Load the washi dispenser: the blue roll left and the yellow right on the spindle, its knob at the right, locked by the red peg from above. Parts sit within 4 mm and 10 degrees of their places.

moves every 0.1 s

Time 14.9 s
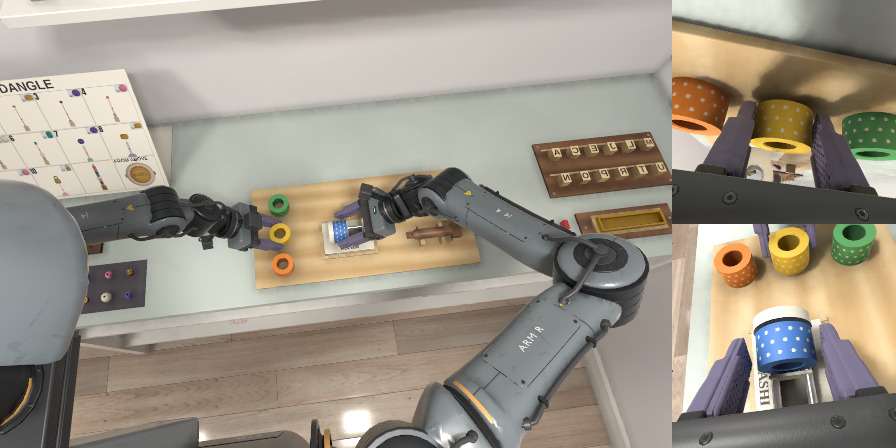C569 R501716330425565490487500599060e582625279 L463726330564577508487500599048e367629289

R531464504 L503461501504504500500
R537461504499500500500 L505460500507509500500
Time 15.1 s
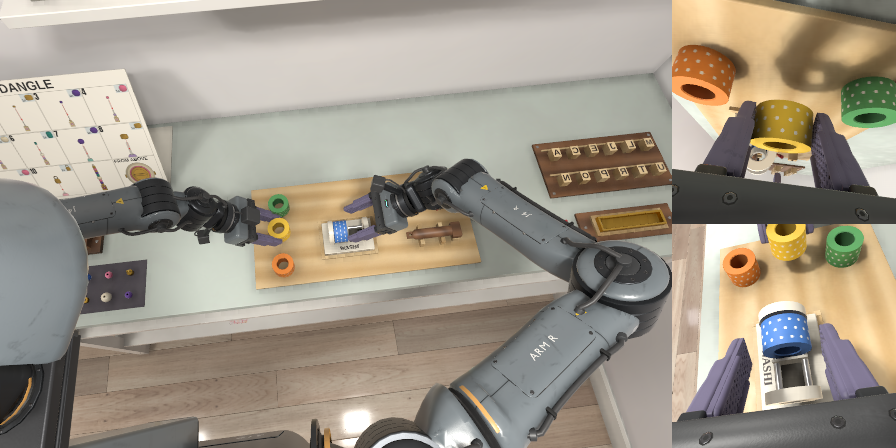C569 R507708331425565490487500599060e586622274 L464718331564577509489497599048e365624289

R535469504495504498500 L507470500511513500500e501474500
R529480504489509497500e504491491 L509482499515517501500
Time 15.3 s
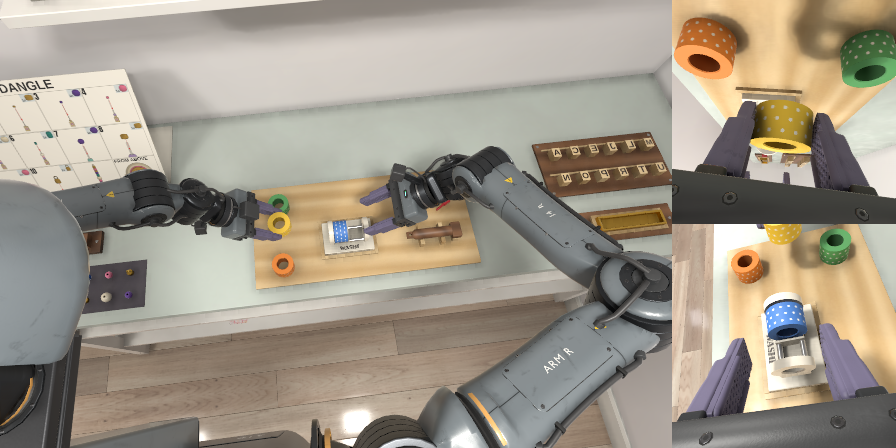C569 R515701333425566491490503599060e588620270 L465710331564576509499489599048e365618289

R526491502482516495500e503492495 L512490499520523501500
R525499502477521493500 L515494500523527501500
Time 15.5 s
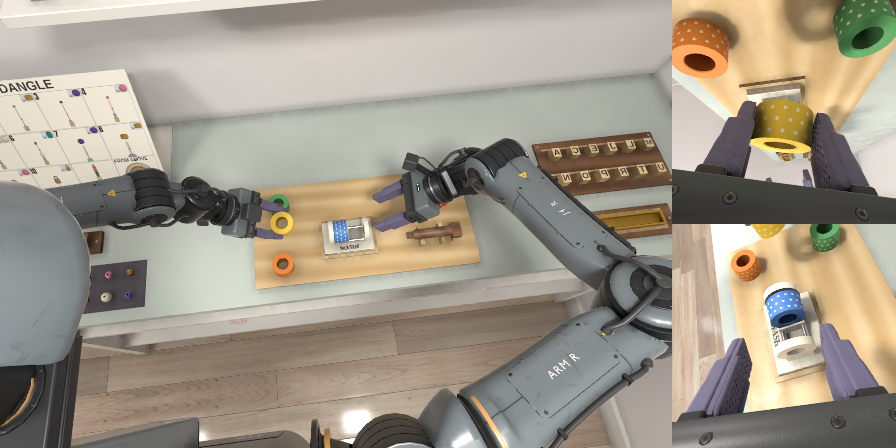C569 R521698333426567491502516599060e589618269 L468708330565575509516474595048e368614290

R525503500474525492500 L515497500525528501500
R525504500472528491500 L515496500526528501500e511499503
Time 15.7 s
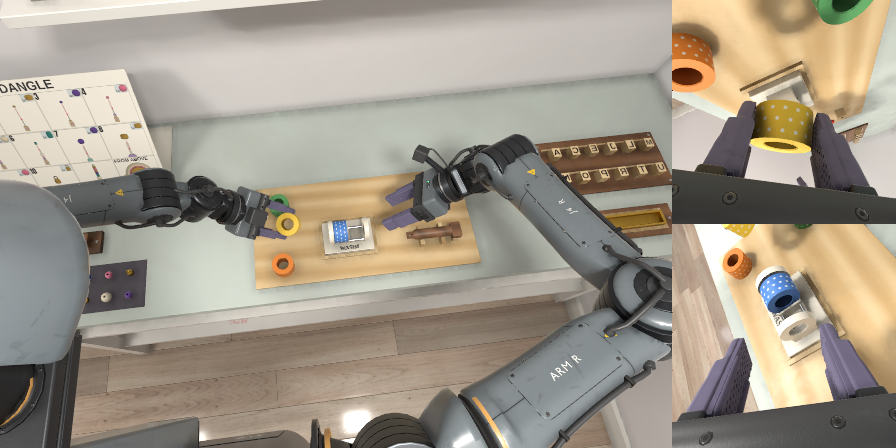C569 R527699333429570491522535591060e589618268 L471707331566574509537457583048e371613291

R526505501472529491500 L515497500526528501500e511501503
R526505502473529491500 L516497500527528501500e509499502
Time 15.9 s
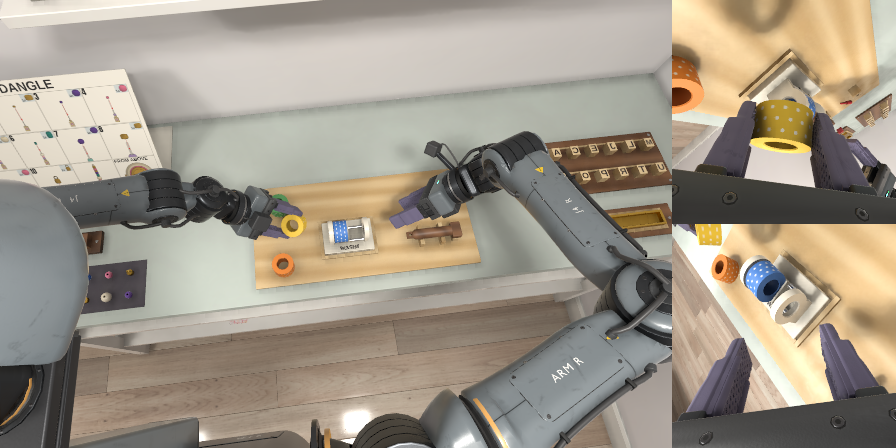C569 R533700333432573491544551574060e589618268 L475706330568573509553443563048e373613291

R526505501474530491500 L515496500527528501500e509500502
R525505501475530491500 L515496500527528501500e508502502
